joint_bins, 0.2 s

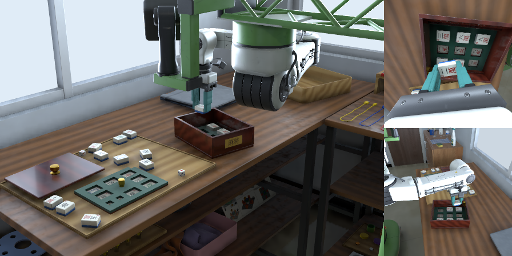R joints 81 91 -91 91 -89 89 99, 742 -282 120, 0 0 -100, -100 0 0, 39. Torso joints 305. Base. Camera -253 926 675, 60 -70 -38, -76 -65 -1

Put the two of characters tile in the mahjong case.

124 126 126 113 127 127 154 76 128 128 128 128
